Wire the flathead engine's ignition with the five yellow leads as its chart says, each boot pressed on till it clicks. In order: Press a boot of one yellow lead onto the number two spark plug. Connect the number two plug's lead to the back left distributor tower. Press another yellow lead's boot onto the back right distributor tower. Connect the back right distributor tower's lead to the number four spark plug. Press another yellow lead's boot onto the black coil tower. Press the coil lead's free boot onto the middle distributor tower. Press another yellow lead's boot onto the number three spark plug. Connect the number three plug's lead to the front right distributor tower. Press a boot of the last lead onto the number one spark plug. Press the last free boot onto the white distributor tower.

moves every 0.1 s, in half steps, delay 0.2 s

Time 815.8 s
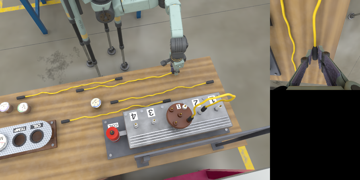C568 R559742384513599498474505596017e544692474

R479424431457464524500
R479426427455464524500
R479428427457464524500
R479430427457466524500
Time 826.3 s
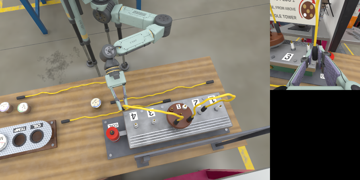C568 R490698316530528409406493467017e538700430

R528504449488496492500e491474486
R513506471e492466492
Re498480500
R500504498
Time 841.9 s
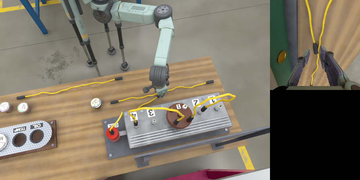C568 R535740349513599505463500593032e538690435

R502528502
R502518496500502500500
R504508492500504500493
R506502488502508498500
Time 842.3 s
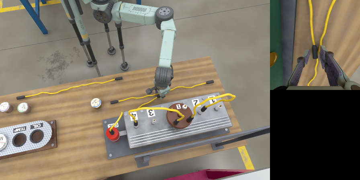C568 R536747350507600503458500591032e540695437

R507500486502512494500
R507502486504512488500
R504504488505508486500
R502506492504502490500
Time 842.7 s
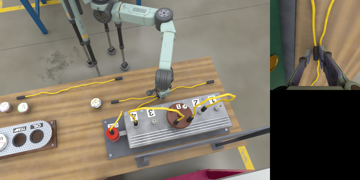C568 R537748347508600504463500593025e539695435

R502508496502500494500
R502508498500500496500
hold
hold
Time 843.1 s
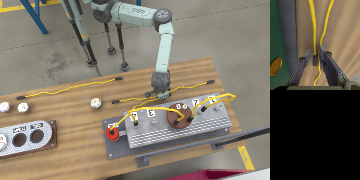C568 R538748346515599506466499594026e538693432

hold
hold
R504480500498498498507
R512452504
R533428515498492500500
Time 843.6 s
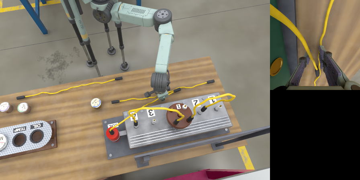C568 R538748346516599506466499594025e538693432

R557426528498486504500
R577448537498482504500
R586470542500482504500
R573492535500484502500
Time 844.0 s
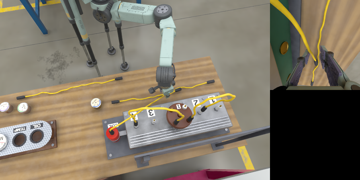C568 R544736349515599506461500592033e537687435

R553504524500488502500
R526508511
R510504504
hold
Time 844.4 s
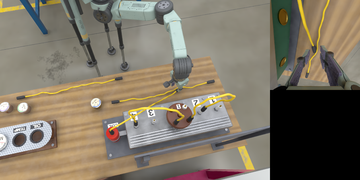C568 R559733356512599507451500587033e539687440

hold
R508514500496496504500
R514530503494490510500
R516544503492486512500
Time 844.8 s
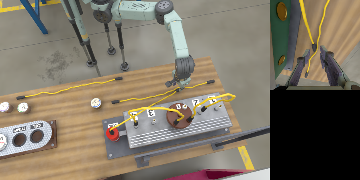C568 R560733356512599507451500587033e539687440

R510550502492486512500
R506548502494490510500
R502540502
R500530500498498502500
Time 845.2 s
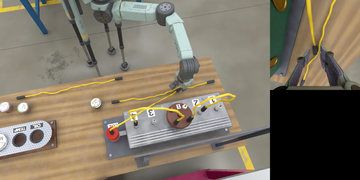C568 R563742357503600502443500582033e541693443

R500520500
hold
hold
hold
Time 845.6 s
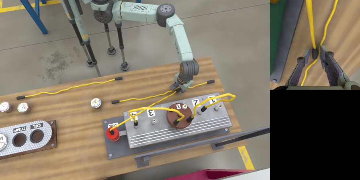C568 R563748357501600501441500581033e542697444

R500500498500500500468
hold
hold
hold
hold
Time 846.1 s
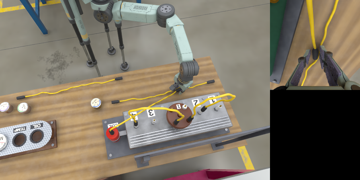C568 R563748357501600501441500581028e542697444

hold
hold
hold
hold
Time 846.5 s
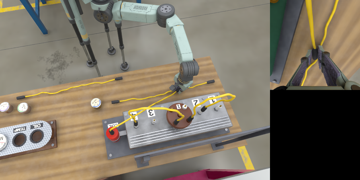C568 R563748357501600501441500581017e542697444

hold
R496474498
R492444492
R483416479498498500500
R475406469494492502500
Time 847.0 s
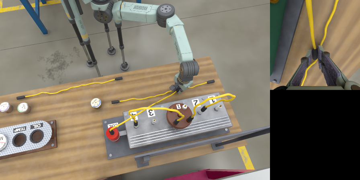C568 R563748357501600501441500581017e542696444

R473410463480476503500e492470498
R473424463466462505500e505488526
R475432465460454504500
R473434463458454506500
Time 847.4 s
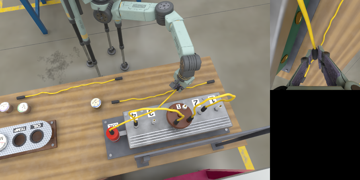C568 R558729351500600495435504576017e540688440

R472434459458454506500
R472434459458454506500
R472434459458452506500
R472436457456452504500
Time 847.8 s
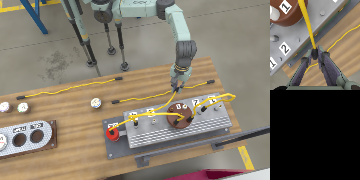C568 R554716344503595470416519551017e541686449

R474436455456452504500
R476436453458452506500
R482438449458452506500
R486440443458454504500e491484480
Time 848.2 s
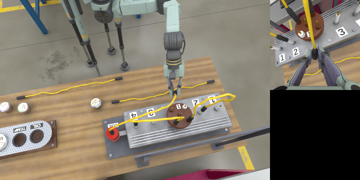C568 R547701334517580443404526508017e541683454

R492446440456454504500
R503454436458454506500
R515468437460456504500
R522482443464460505500
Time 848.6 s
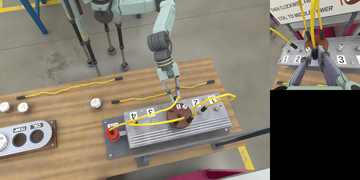C568 R544690324533564431406520474017e539679450

R526494455472468503500
R523500469480476503500
R515504485488486502500
R506504496496494500500
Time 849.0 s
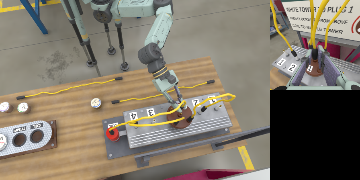C568 R548684311553546429419504442017e536679439

hold
hold
hold
R500510500
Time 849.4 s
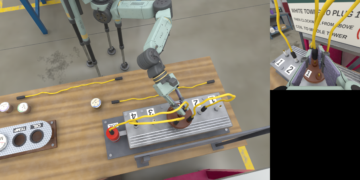C568 R550684309558542430423500436017e536680437

R500518500
R500522500
R500520500
R500520500
R500520500
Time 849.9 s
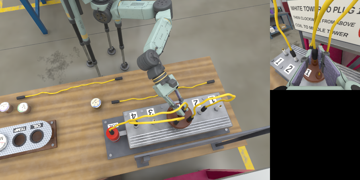C568 R550687309558542430423500436017e536681437

R500520500
R500518500
R500520500
R500526500
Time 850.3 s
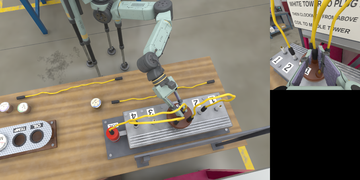C568 R549691309558542430423500436017e537683437

R500532500
R500540500
R500540498504500504500
hold
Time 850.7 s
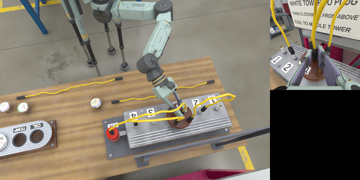C568 R550693309558540429423500436017e538685438

hold
R500516500
R500502500506500504511
R500500500
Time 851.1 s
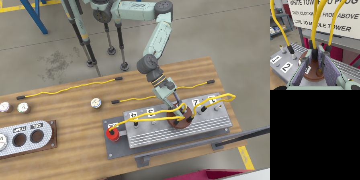C568 R550694309559539429423500436017e538686438

hold
hold
hold
hold
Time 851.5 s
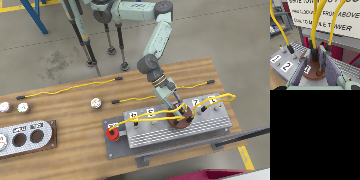C568 R550694309558541430423500436027e538685438

R483492517
R460484536
R432484553
R413494561502498504504e499472524
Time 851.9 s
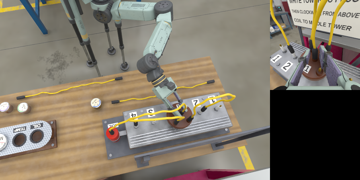C568 R549694310558542430423500436028e538685438

R402506558507486518500
R402516552515474537500
R400526544520468547500
R402534540520466551500
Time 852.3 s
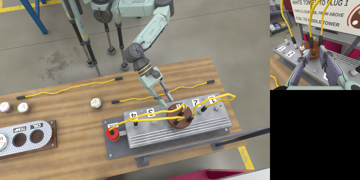C568 R532692322558545432425497434032e538680442

R400538536520466551500
R401542532520466551500
R405550530522466551500e470500445
R405558530522464551500e474498457
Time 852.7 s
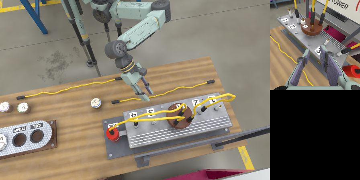C568 R512698330551572453446484418032e532678430

R413564527520466549500e481498471
R417572523520466551500e491512478
R429580519520466551500e501538478
R435586515520466551500e509560480
